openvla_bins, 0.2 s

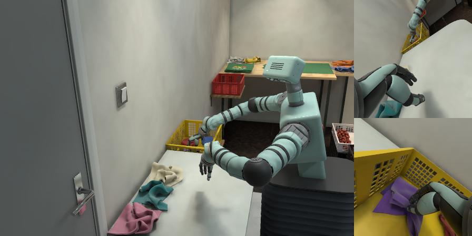R 99 200 2077, -2 98 18, -95 -7 31, 2, tips 10 37 104, 16 50 106, 3 53 103. L 131 254 1510, 2 91 41, 31 39 -87, 34, tips 13 -16 105, 18 -62 105, 3 -62 105. Base. Camera 997, -3 -93 -36

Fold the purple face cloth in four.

123 117 126 137 127 125 0 128 128 128 128 127 128 128 128 128 128 128 128 128 128 128 106 128 128 128 128 128 128 128 128 128 128 128 128
